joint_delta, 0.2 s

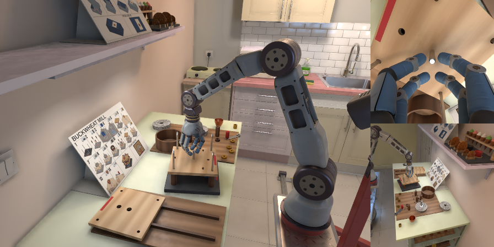R joints 19 20 108 0 52 -65, 765 -160 141, -1 0 -100, 69 72 0, 18, tips 18 -17 146, 18 17 146, -18 12 146, -18 -12 146. Torso joints 388. Base. Camera 550 812 746, 22 -88 -43, -97 -25 1

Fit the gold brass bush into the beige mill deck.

R500499499500501500501t500499500i500500500m500504500r500496500
